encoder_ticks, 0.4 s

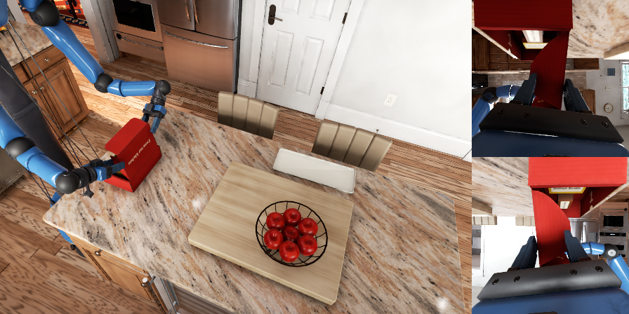R joints 13 22 80 64 -101 -95, 577 -128 181, 10 88 -46, -98 0 -20, 54. L joints 10 22 80 64 -100 -95, 579 107 180, 8 -88 -46, 98 -2 19, 54. Torso joints 830. Base. Camera 1301 -685 1123, -22 63 -75, 93 37 4
2196,2293,2960,2778,895,962,54,2166,2295,2957,2773,910,970,54,830,0,0,2048

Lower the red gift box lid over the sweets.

2220,2149,3045,2822,1033,640,42,2188,2151,3042,2820,1049,647,43,830,0,0,2048
